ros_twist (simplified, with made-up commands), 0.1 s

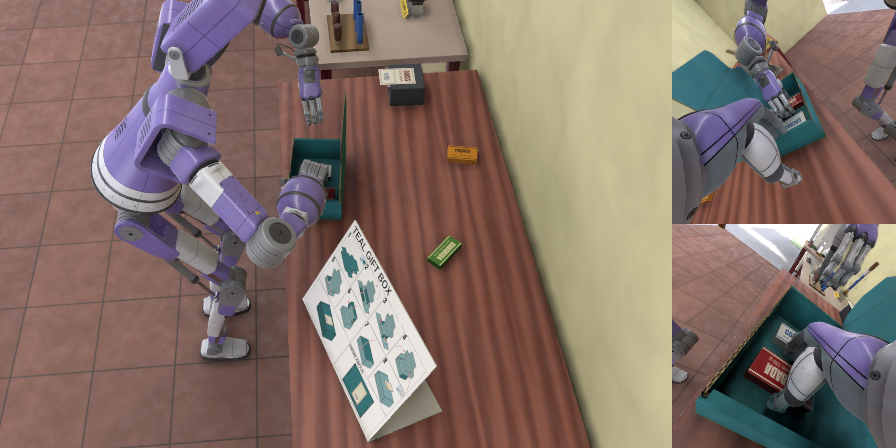R 365 -36 805, 0 1 -100, 12 99 1, 68, tips 15 5 125, 21 88 125, 4 88 125, -13 88 121. L 373 190 909, 7 -6 -100, -3 100 -6, 64, tips 15 -7 124, 21 -86 126, 4 -86 125, -12 -87 122. Base. Camera 359 -1409 2399, 3 62 -79, 100 -7 -2

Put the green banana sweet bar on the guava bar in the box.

right_twist: {linear: {x: -0.010, y: -0.008, z: 0.160}, angular: {x: 0.00, y: 0.00, z: 0.00}}
right_gripper: {position: 0.068}
right_thumb: {thumb_x: 0.000, thumb_y: 0.000, thumb_z: 0.000}
right_index: {index_x: 0.000, index_y: 0.000, index_z: 0.000}
right_middle: {middle_x: 0.000, middle_y: 0.000, middle_z: 0.000}
right_ring: {ring_x: 0.000, ring_y: 0.000, ring_z: 0.000}
left_twist: {linear: {x: 0.000, y: 0.000, z: 0.000}, angular: {x: 0.00, y: 0.00, z: 0.00}}
left_gripper: {position: 0.064}
left_thumb: {thumb_x: 0.000, thumb_y: 0.000, thumb_z: 0.000}
left_index: {index_x: 0.000, index_y: 0.000, index_z: 0.000}
left_middle: {middle_x: 0.000, middle_y: 0.000, middle_z: 0.000}
left_ring: {ring_x: 0.000, ring_y: 0.000, ring_z: 0.000}
cmd_vel: {linear: {x: 0.000, y: 0.000}, angular: {z: 0.00}}
